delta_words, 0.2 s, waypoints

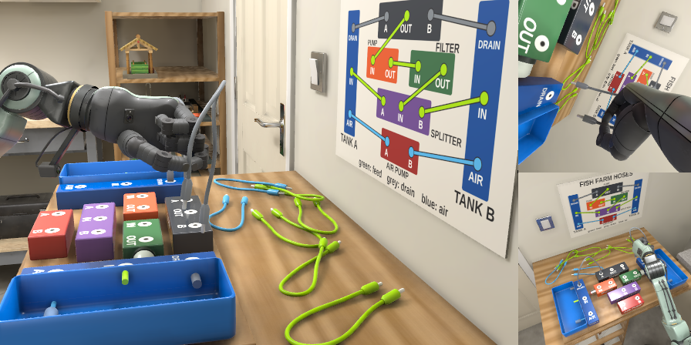R -88 176 713, 66 28 -70, 72 5 69, 0, tips 23 46 130, 25 63 132, 8 54 76, -13 52 67. Base. Camera 371, 0 25 97, 100 0 0

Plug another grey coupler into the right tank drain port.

R down 5 tipaway 2 ccw 2 tipright 3t504525483i506476482m500500500r500499500 B500500500
